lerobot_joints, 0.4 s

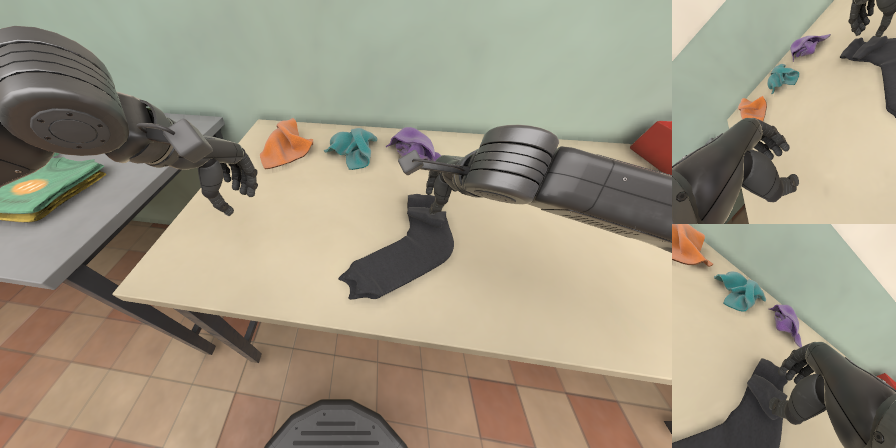R joints 108 52 -83 121 51 -89 79, 557 -206 77, 17 -4 -99, 97 -19 17, 35, tips 15 22 125, 21 72 125, 4 72 126, -12 73 121, -28 75 109. L joints 118 56 -80 120 83 -78 43, 497 171 133, 0 1 -100, -92 39 0, 37, tips 15 -21 124, 21 -72 125, 4 -73 125, -13 -73 121, -28 -75 109. Torso joints 131. Base. Head 0 34. Camera 205 0 399, 66 0 -75, 0 -100 0
{"right_j1.pos": 107.9, "right_j2.pos": 51.8, "right_j3.pos": -82.7, "right_j4.pos": 121.3, "right_j5.pos": 50.9, "right_j6.pos": -89.1, "right_j7.pos": 78.6, "right_grip.pos": 37, "right_thumb_x.pos": 14.7, "right_thumb_y.pos": 21.6, "right_thumb_z.pos": 124.7, "right_index_x.pos": 21.3, "right_index_y.pos": 71.9, "right_index_z.pos": 125.2, "right_middle_x.pos": 4.1, "right_middle_y.pos": 72.4, "right_middle_z.pos": 125.5, "right_ring_x.pos": -12.1, "right_ring_y.pos": 72.5, "right_ring_z.pos": 121.2, "right_little_x.pos": -28.0, "right_little_y.pos": 74.9, "right_little_z.pos": 109.3, "left_j1.pos": 118.4, "left_j2.pos": 56.2, "left_j3.pos": -79.8, "left_j4.pos": 119.8, "left_j5.pos": 82.8, "left_j6.pos": -77.6, "left_j7.pos": 42.9, "left_grip.pos": 38, "left_thumb_x.pos": 15.1, "left_thumb_y.pos": -20.8, "left_thumb_z.pos": 124.2, "left_index_x.pos": 21.0, "left_index_y.pos": -72.3, "left_index_z.pos": 125.1, "left_middle_x.pos": 4.2, "left_middle_y.pos": -72.7, "left_middle_z.pos": 125.4, "left_ring_x.pos": -12.7, "left_ring_y.pos": -73.0, "left_ring_z.pos": 121.5, "left_little_x.pos": -27.6, "left_little_y.pos": -74.6, "left_little_z.pos": 109.2, "t1.pos": 131.3, "forward.pos": 0.0, "left.pos": 0.0, "turn_left.pos": 0.0, "pan.pos": -0.1, "tilt.pos": 34.4}

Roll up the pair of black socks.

{"right_j1.pos": 109.8, "right_j2.pos": 47.7, "right_j3.pos": -81.9, "right_j4.pos": 103.8, "right_j5.pos": 62.0, "right_j6.pos": -84.2, "right_j7.pos": 64.6, "right_grip.pos": 37, "right_thumb_x.pos": 14.9, "right_thumb_y.pos": 21.5, "right_thumb_z.pos": 124.7, "right_index_x.pos": 21.3, "right_index_y.pos": 72.4, "right_index_z.pos": 126.0, "right_middle_x.pos": 4.1, "right_middle_y.pos": 72.4, "right_middle_z.pos": 125.5, "right_ring_x.pos": -12.1, "right_ring_y.pos": 72.6, "right_ring_z.pos": 121.1, "right_little_x.pos": -27.9, "right_little_y.pos": 75.0, "right_little_z.pos": 109.3, "left_j1.pos": 118.7, "left_j2.pos": 56.2, "left_j3.pos": -79.6, "left_j4.pos": 119.8, "left_j5.pos": 83.0, "left_j6.pos": -77.9, "left_j7.pos": 42.9, "left_grip.pos": 38, "left_thumb_x.pos": 15.0, "left_thumb_y.pos": -20.9, "left_thumb_z.pos": 124.2, "left_index_x.pos": 21.0, "left_index_y.pos": -72.3, "left_index_z.pos": 125.1, "left_middle_x.pos": 3.8, "left_middle_y.pos": -72.1, "left_middle_z.pos": 124.5, "left_ring_x.pos": -12.5, "left_ring_y.pos": -73.3, "left_ring_z.pos": 121.4, "left_little_x.pos": -27.8, "left_little_y.pos": -74.3, "left_little_z.pos": 108.9, "t1.pos": 130.0, "forward.pos": -0.1, "left.pos": 0.1, "turn_left.pos": 0.0, "pan.pos": -0.1, "tilt.pos": 34.4}
